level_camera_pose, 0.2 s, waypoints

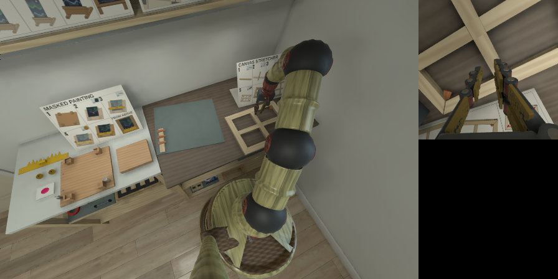R 331 838 661, 1 100 0, -100 1 6, 22. Base. Camera 912, 0 88 47, 100 0 0
R583709415501600500400501506022 B500500500

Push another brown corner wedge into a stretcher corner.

R567709410500600500401500487030 B500501500
